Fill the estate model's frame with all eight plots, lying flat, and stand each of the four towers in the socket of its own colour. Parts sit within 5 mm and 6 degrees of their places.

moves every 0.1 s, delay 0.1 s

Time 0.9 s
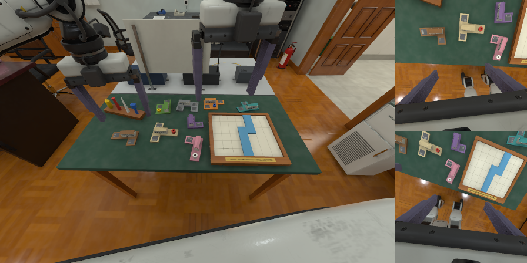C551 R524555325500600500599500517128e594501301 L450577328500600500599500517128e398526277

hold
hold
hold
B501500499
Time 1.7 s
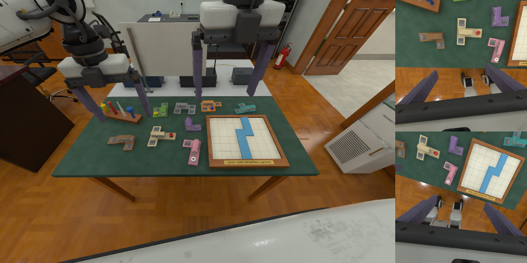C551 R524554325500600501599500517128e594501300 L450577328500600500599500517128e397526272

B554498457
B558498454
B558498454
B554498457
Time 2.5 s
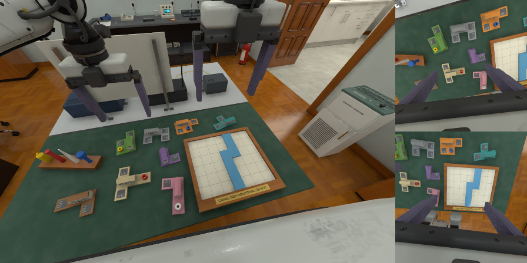C551 R524555325500600500599500517128e594501300 L450577328500600499599500517128e398526275

hold
hold
hold
hold
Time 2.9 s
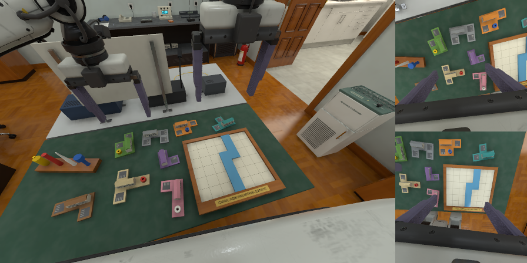C551 R524555325500600500599500517128e594501301 L450577328500600500599500517128e398526277

hold
hold
R498503500500500500460 L497500498500499500460
R495509500500500500460 L493500495500498500460
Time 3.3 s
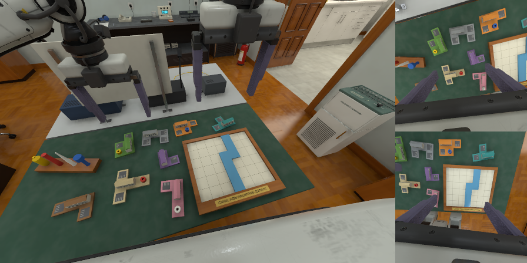C551 R524555325500600500599500517128e594501301 L449577328500600500598500517128e397526276

R487519500500499500460 L483500487500494500460
R480528499500498500500 L472500478500491500460
R475534499500498500500 L463500472500488500460
R472536499500498500460 L458502468500486500460
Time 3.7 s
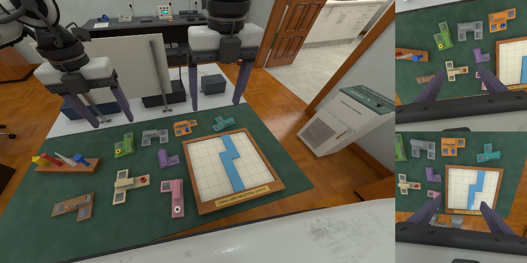C551 R516567325500600500598500519087e588505305 L438577319500600501595500530088e387528266

R471537500500497500460e476510511 L456509466499485500460
R471537500501497501460 L456516466499485500479
R471537500501498501460 L456524466499485500500
R472537500500498501500 L455530466499485500500
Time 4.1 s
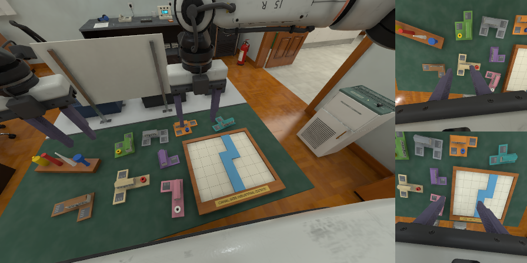C551 R503583325500600500597500523065e576510310 L418584304500600501586500551046e375533244

R472537500500498500481 L455533466499485500500
R471536500501498500500 L457533466499486500500
R471536500501497501500 L462531470500488500500
R471537500500497501500 L469527475500490501500
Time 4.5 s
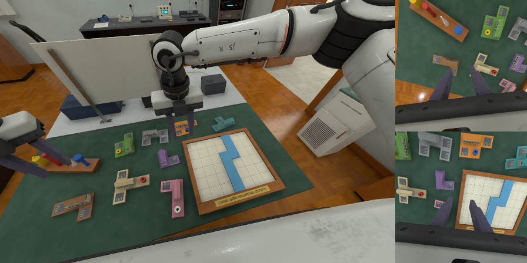C551 R489602325500600500596500527046e563519314 L398600288501600500572499570046e370537220

R471537500500498501500 L480518484500493501500
R472537500501498501500e469519499 L490509493500496500500
R472537500501497500500 L496503498
R472536500
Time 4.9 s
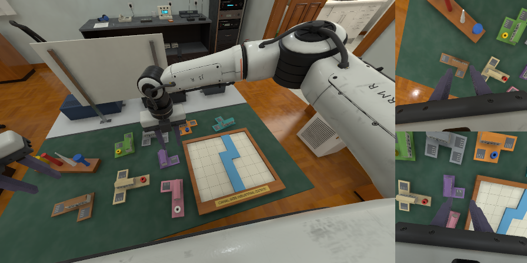C551 R476619324501600500595499530046e548529313 L394604285500600500568499574046e370537213

R474534500500498501500
R478531500500498501500 L500500500
R485522500
R492511500501499501500
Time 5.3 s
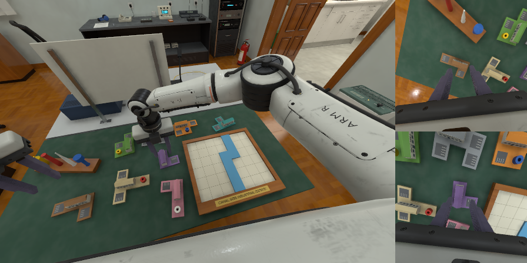C551 R468630324501600500595500532046e538539310 L394604285500600500568500574046e370538213

R497504500
hold
hold
hold
R500505501
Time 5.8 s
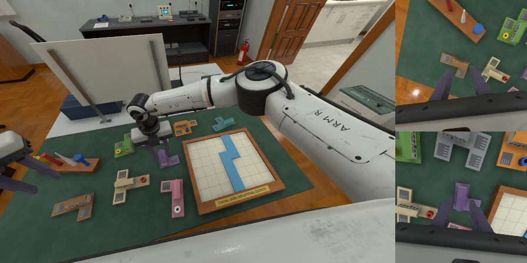C551 R467631324500600500594500533046e537540310 L394604285500600500568500574046e370538213

R500511501
R500514500
R500514500
R500512500
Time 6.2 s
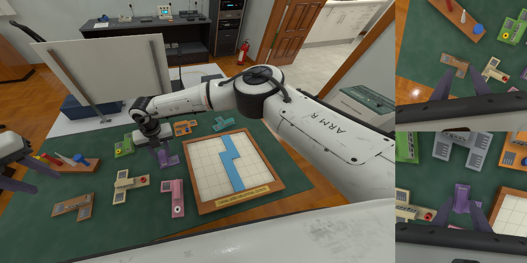C551 R467635324500600500594500533046e536543309 L394604285500600500568500574046e370538213

R500510500500500500460
R500507500500500500460
R500503500500500500460
R500501500
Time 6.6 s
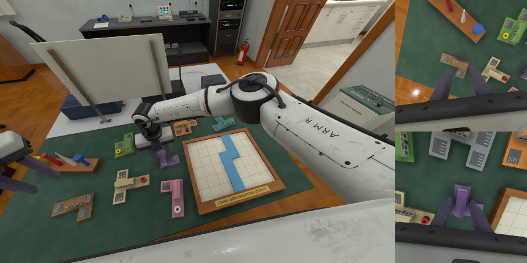C551 R467639325500600500594500533046e536545309 L394604285500600500568500574046e370538213

hold
R500500500500500500468
hold
hold
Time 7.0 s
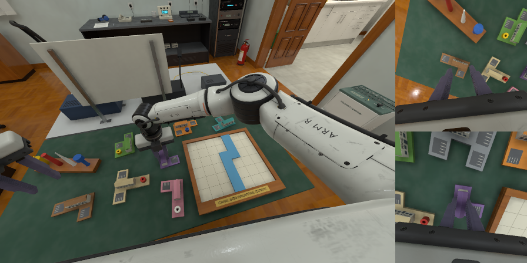C551 R467639325500600500594500533023e536545309 L394604285500600500568500574046e370538213

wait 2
R500496500
R501490500
R508479498
R517472496500501500500
R534476492
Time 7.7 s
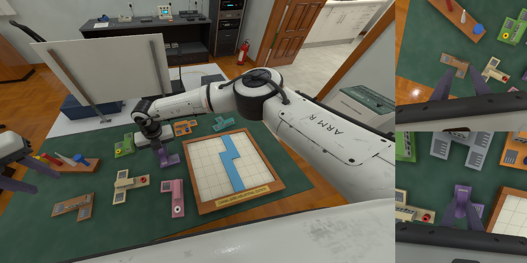C551 R471631324499600501595500532023e541539312 L394604285500600500568500573046e370538213

R548485488499501499500
R557493486499502499500
R561498485e554484505
R562500484499501499500e554484500
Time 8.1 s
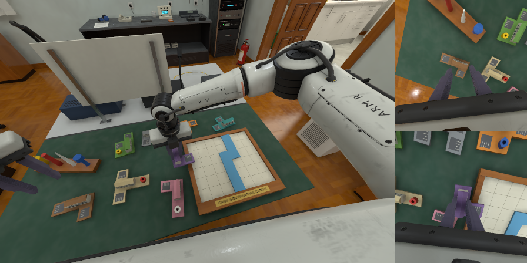C551 R494627318499600501595500531023e564531316 L394604285500600500568499573046e370538213

R561501484499502499500
R562501485
R562500485499501499500
R562501484499502499500
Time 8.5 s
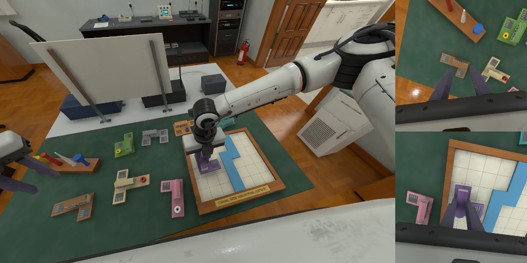C551 R521627311499600501596501529023e590526312 L394603285500600500568499573046e370537213

R562501484
R560501485500501499500
R557502486500501499500e558512462
R545504489499501499500e548519464
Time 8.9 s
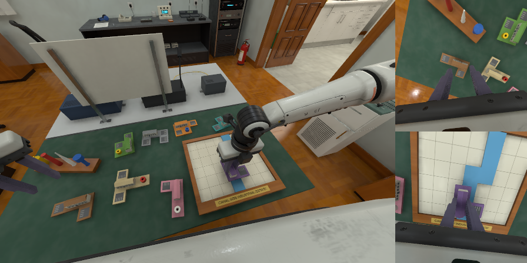C551 R547627304499600501596501527023e616529297 L394604285500600500568499573046e370537213

R532508492e530517473
R517512496
R506512499
R502508500
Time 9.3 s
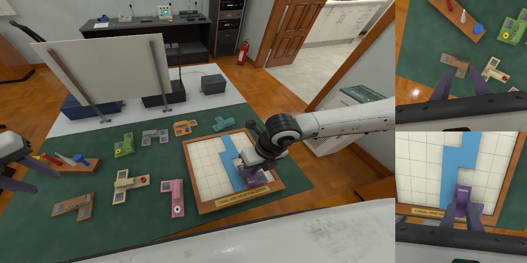C551 R556631302500600500597500526023e624534290 L393604285500600500568500574046e370537213

hold
hold
hold
R499500501
hold
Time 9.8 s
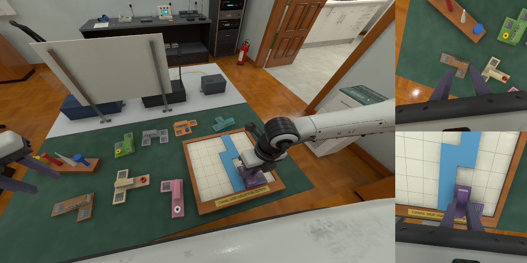C551 R556632302500600500597500526023e624534291 L394604285500600500568500573046e370537213

R499502501500501500500
R500504500
R500505500
R500506499
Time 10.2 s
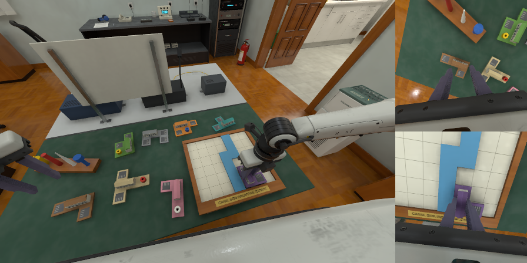C551 R556634302500600500597500525023e623535291 L394604285500600500568500573046e370537213

R500506499
hold
hold
hold
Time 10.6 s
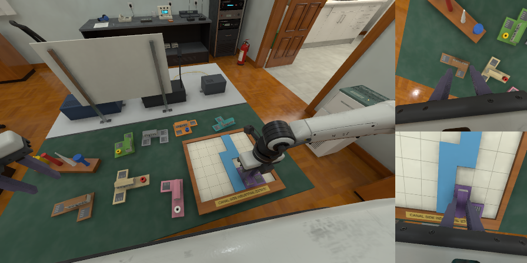C551 R556635302500600500597500525023e623536292 L394604285500600500568500573046e370537213

R499500500500500500511
hold
hold
hold
hold
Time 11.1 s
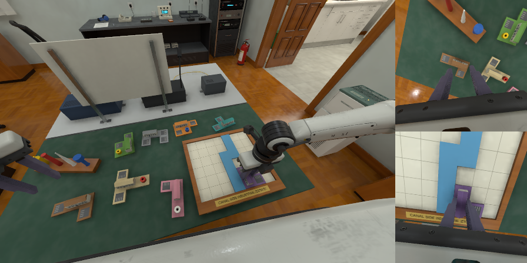C551 R556635302500600500597500525034e623536292 L394604285500600500568500574046e370537213

hold
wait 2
R500498500
R500494500
R500486500
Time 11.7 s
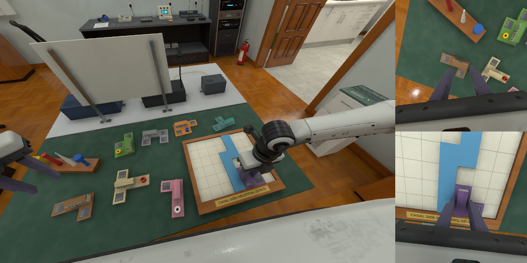C551 R556633302500600500597500525034e623535291 L394604285500600500568500574046e370537213

R500476500
R496472499
R487477497
R473486495500502500512e476490522
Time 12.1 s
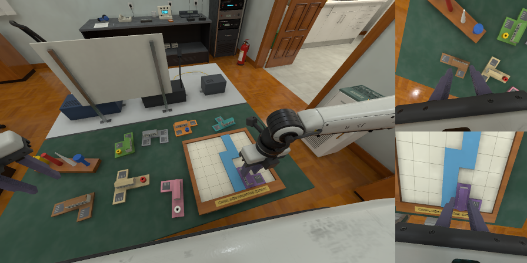C551 R553623302500600500597500525034e623531291 L393603285500600500568500574046e370538213

R458494493500503500500e460491535
R447498491500503500500
R442500490500503500500
R441501490500504500500
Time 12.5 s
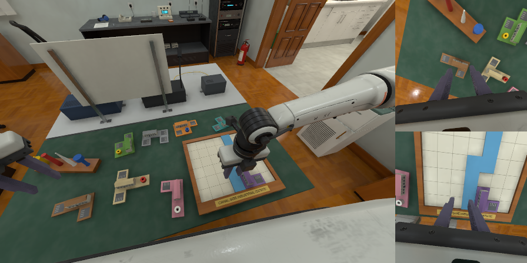C551 R531622298501600500598499521046e601529307 L394604285500600500568500574046e370538213

R441501489500504501500e435504523
R440504489500504501500e437504517
R440510490500504501500
R443515490500503501500
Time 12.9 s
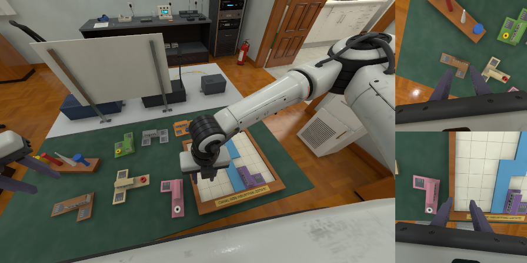C551 R502625292501600500599499514046e571532316 L394604285500600500568500574046e370538213

R449517491500503501500
R460515494
R476510497501501501500
R489505500
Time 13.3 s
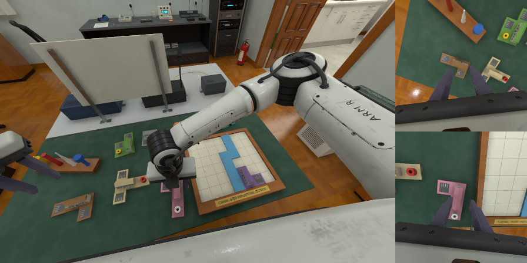C551 R487630289501600500599499511046e553539315 L394604285500600500568500573046e370538213

hold
R500501501500500501500
hold
hold
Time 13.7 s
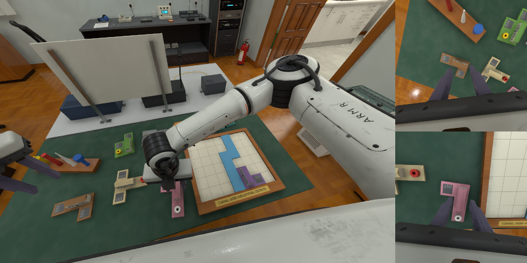C551 R486631290500600501599500511046e553539315 L394604285500600500568500573046e370538213

R500505500
R500511500
R500514500
R501515500499500501500
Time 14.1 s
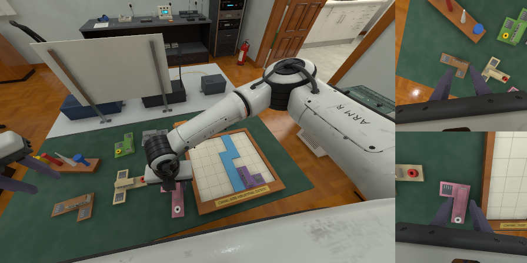C551 R486636290500600500599500511046e552541314 L394604285500600500568500574046e370538213

R500512500
R500509501500500500460
R500506500500500500460
R500504500500500500460
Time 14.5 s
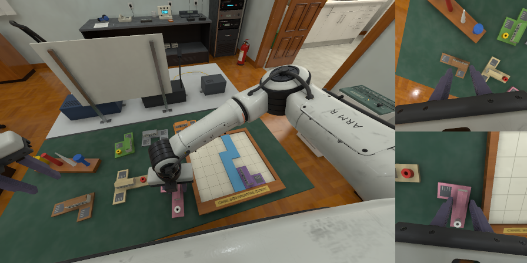C551 R487639290500600500599500511041e552544314 L394604285500600500568500574046e370538213

hold
R500500500500500500470
hold
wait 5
R500494500
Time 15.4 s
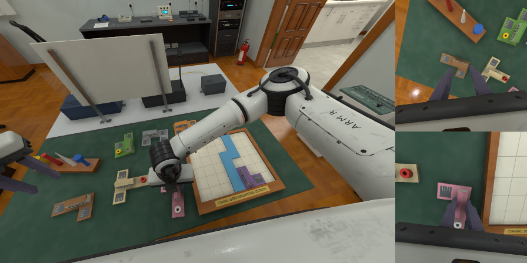C551 R487640290500600500599500511023e552544314 L394604285500600500568500574046e370538213

R501486501
R508473506
R517464513500499500500
R531470524500498500500
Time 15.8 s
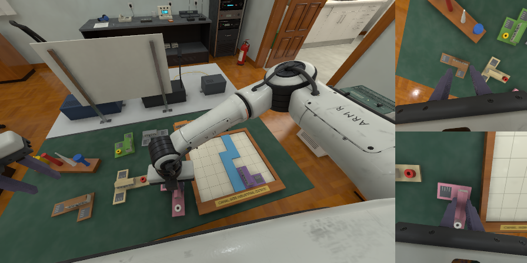C551 R490629293499600500599501512023e559537316 L394604285500600500568500573046e370538213

R544481534500498499500
R550491538499498499500
R552498539499497499500e554491492
R552501540500497499500
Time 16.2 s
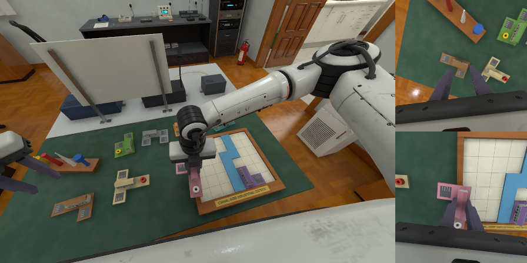C551 R511623309499600499599501516023e583532314 L393603285500600500568500573046e370537213

R552500541501498499500
R552500541501497500500
R552500541500497500500
R552500540500497499500
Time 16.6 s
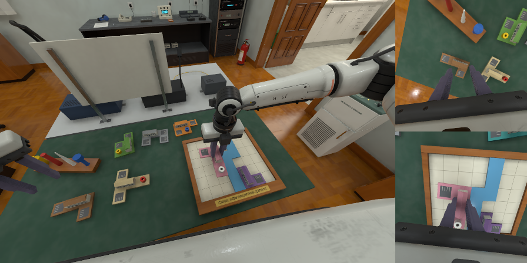C551 R532623325499600499598501519023e603532306 L394603285500600500568499573046e370537213

R552500540500497499500e525498485
R552500540501497499500
R550501539501498499500
R541506532500498499500
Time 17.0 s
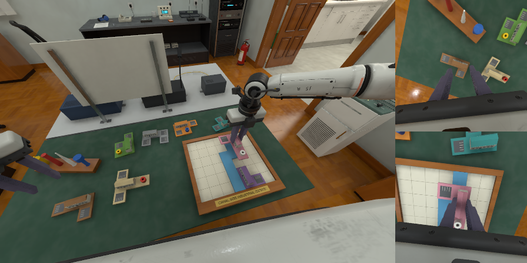C551 R557624345499600499597501524023e613533300 L393604285500600500568500574046e370538213

R530510524
R516515513501499500500
R506518505
R501514501
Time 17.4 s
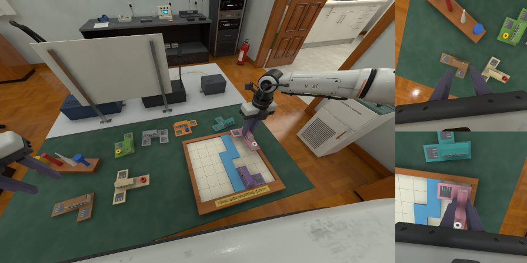C551 R566630352499600499597501525023e614536300 L393604285500600500568500574046e370538213

R499508499
R499503500
hold
hold
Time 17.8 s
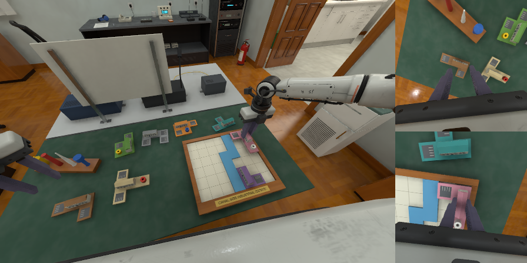C551 R566632352499600500597501525023e614537300 L394604285500600500568500574046e370538213

hold
R499501500
R499502500500499500500
R500503500
R501504500
R500505500
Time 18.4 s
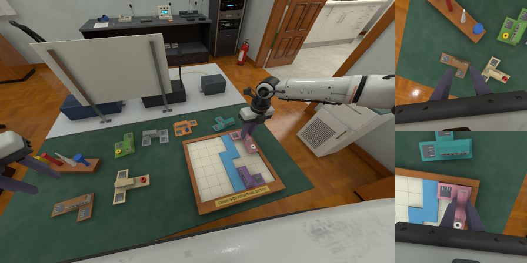C551 R566634352500600500597501526023e613538300 L394604285500600500568500573046e370538213

R500506501
R500504501
R500502500
hold
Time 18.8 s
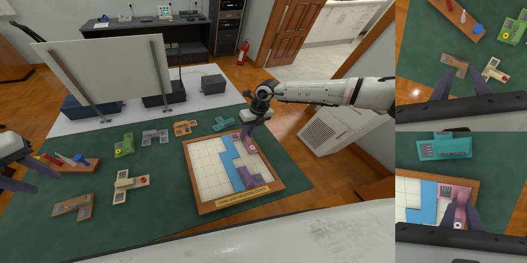C551 R566636352500600500597500526023e613539301 L394604285500600500568500573046e370538213

hold
R500500500500500500511
hold
hold
hold
